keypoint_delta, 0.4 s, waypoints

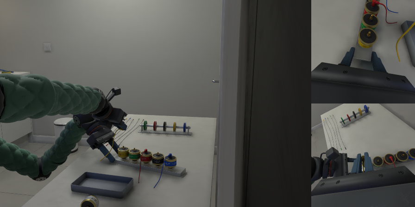R -131 345 1138, 38 64 67, 87 0 -49, 9. L -161 474 1159, 64 69 -34, -47 0 -88, 50. Camera 491, 0 22 98, 100 1 0

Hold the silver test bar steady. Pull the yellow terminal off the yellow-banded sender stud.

R500498500508499496492499505 L501499500503502509494502491
